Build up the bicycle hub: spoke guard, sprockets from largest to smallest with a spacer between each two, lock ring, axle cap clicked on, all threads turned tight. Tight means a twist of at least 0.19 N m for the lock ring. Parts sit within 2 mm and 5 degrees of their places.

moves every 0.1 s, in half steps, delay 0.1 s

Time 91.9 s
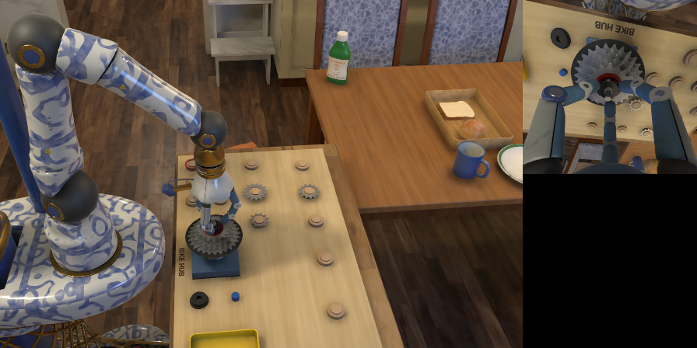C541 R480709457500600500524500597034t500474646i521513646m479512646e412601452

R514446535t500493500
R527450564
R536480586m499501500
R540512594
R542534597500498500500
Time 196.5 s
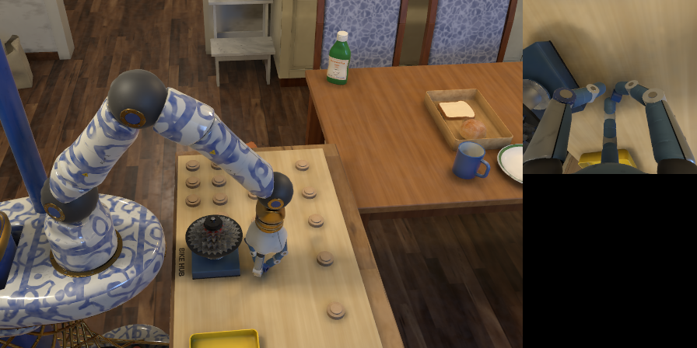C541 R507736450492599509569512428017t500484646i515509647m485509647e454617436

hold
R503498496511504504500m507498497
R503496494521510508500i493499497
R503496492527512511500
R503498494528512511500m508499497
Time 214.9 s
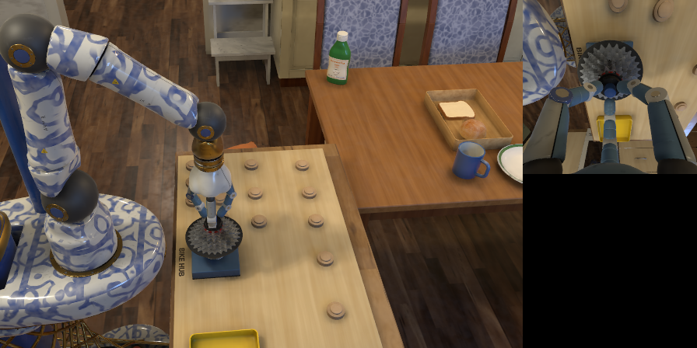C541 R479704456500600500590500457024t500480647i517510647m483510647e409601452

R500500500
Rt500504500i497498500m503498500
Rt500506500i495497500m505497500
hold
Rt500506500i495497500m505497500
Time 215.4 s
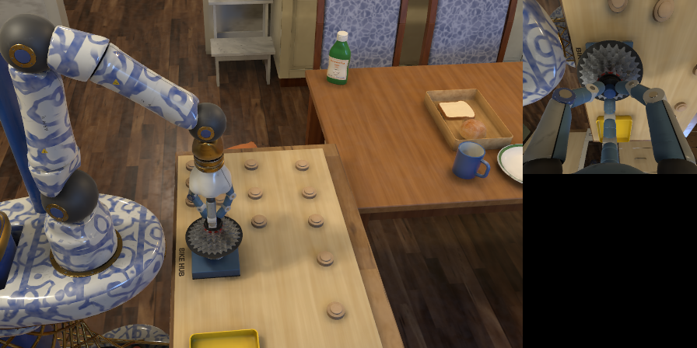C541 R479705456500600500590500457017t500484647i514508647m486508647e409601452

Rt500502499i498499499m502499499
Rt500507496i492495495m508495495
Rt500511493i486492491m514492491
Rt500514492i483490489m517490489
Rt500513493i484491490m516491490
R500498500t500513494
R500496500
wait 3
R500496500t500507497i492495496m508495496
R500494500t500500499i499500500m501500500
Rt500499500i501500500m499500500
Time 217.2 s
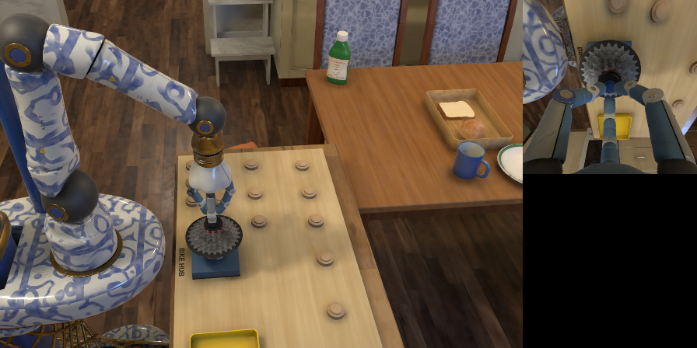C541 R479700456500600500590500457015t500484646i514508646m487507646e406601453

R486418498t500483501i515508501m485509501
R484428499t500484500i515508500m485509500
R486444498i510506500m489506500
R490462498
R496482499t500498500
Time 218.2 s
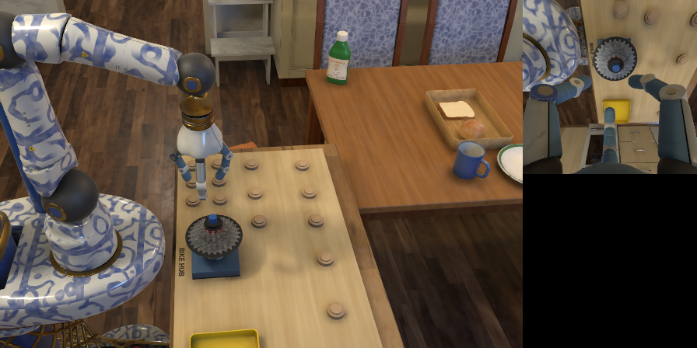C541 R475679456500600500590500457059t500462646i533519646m467519646e395602456

hold
hold
hold
hold
hold
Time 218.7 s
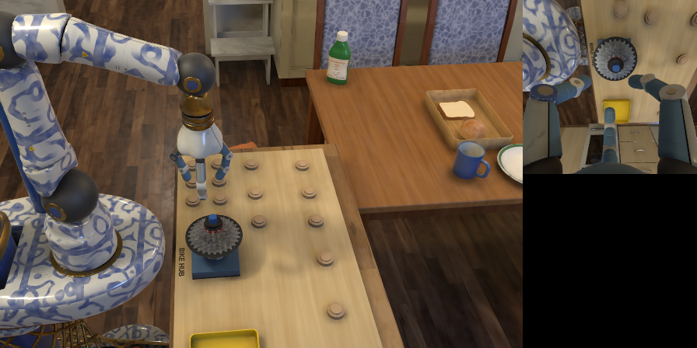C541 R475679456500600500590500457059t500462646i533519646m467519646e395602456

done
